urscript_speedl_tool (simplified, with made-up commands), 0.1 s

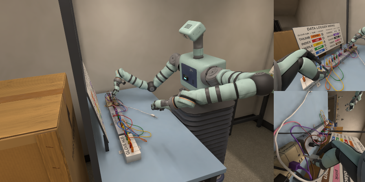R -227 600 1296, -61 77 -19, 29 0 -96, 3, tips 14 28 104, 15 50 105, 5 37 52. L 83 478 842, -18 77 61, 98 21 3, 16, tips 13 -19 105, 13 -60 105, 5 -36 62. Base. Camera 1535, -2 40 92, 100 5 0

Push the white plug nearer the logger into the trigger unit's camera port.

right: speedl(in_tool([0.015, 0.035, -0.025, 0.00, 0.00, 0.00]), a=5)
right: rq_move(255)
right: set_thumb([0.000, 0.000, 0.000])
right: set_index([0.000, 0.000, 0.000])
right: set_middle([0.000, 0.000, 0.000])
left: speedl(in_tool([0.000, 0.000, 0.000, 0.00, 0.00, 0.00]), a=5)
left: rq_move(203)
left: set_thumb([0.000, 0.000, 0.000])
left: set_index([0.000, 0.000, 0.000])
left: set_middle([0.000, 0.000, 0.000])
set_base([0.000, 0.000, 0.00])
